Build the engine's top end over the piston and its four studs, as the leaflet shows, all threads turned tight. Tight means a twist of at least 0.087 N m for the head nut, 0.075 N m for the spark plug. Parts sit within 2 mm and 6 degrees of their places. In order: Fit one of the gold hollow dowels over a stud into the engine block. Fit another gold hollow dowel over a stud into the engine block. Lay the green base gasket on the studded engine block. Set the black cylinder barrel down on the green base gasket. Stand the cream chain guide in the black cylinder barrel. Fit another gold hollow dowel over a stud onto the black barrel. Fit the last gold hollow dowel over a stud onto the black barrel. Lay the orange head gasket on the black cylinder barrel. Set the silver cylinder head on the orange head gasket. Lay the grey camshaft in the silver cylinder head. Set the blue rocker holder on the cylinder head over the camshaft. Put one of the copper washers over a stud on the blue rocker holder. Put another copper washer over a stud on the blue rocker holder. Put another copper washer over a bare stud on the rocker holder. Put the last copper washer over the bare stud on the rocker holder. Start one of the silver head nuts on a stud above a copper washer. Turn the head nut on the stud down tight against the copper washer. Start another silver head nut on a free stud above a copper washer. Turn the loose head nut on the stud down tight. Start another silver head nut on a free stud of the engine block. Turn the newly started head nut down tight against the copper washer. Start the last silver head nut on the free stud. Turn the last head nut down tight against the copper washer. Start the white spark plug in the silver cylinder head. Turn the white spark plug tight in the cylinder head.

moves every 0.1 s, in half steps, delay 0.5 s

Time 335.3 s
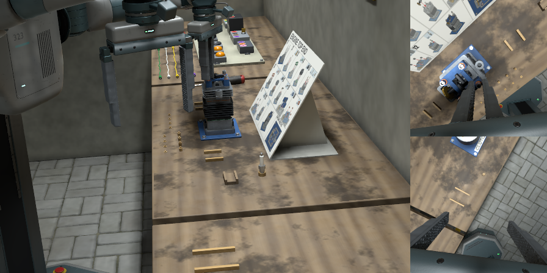C521 R472598535500600501409500458128e392550556 L494637728500600500463500407017e480585810

L499498499500356500500e501492499
L499498499500356500500
L497496500499356499500
L497498503500356500500
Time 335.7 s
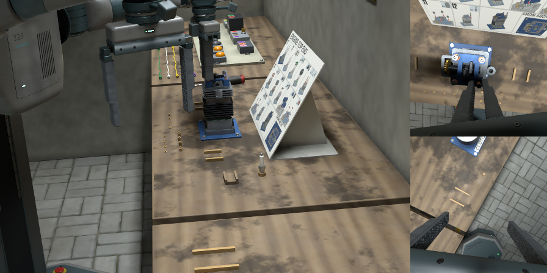C521 R472598535500600501409500458128e392550556 L494637728500600500543500410017e480584811

L499498501500356500500e500490500
L499498501500356500500
L497498500500356500500
L497498500500356500500
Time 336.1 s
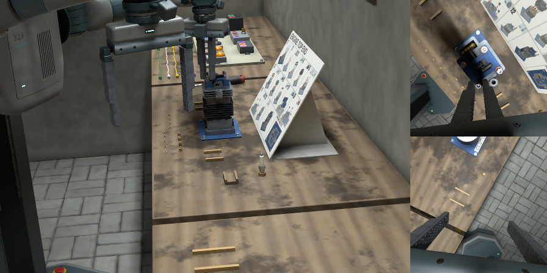C521 R472598535500600501409500458128e392550556 L494637728500600500596500471017e480583811

L497498500500356500500
L497498500500356500500
L497498500500356500500e501490496
L497498500500356500500
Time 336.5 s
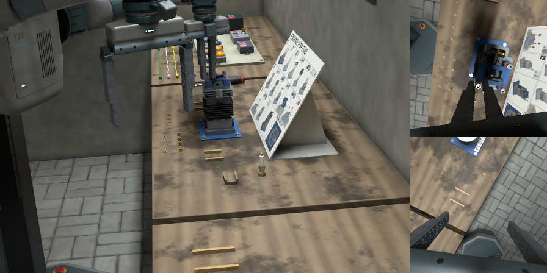C521 R472598535500600501409500458128e392549556 L494636728500600500591500542017e479582811

L499496501500356500500
L499496501500356500500
L497498500500370500500
L497498500500412500500
